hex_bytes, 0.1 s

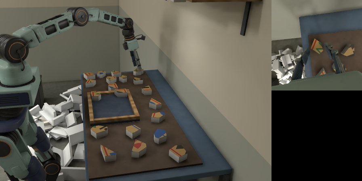R 16 609 1613, 25 96 9, 35 0 -94, 64. Base. Camera 683, 1 44 90, 100 -1 0

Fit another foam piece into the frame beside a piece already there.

800800800800800800892800800800
